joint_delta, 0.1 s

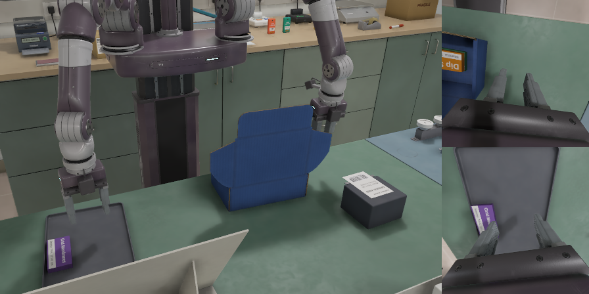R joints 25 62 19 72 1 28 -31, 479 -383 89, 0 1 -100, -8 100 1, 68. L joints 16 42 37 75 -6 35 -16, 428 309 136, -16 1 -99, 8 100 0, 34. Torso joints 826. Base. Camera 1343 -424 689, -81 36 -46, 40 92 1

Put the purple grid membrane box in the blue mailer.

R545583451396490567529500 L500500500500500501501500 B500500500
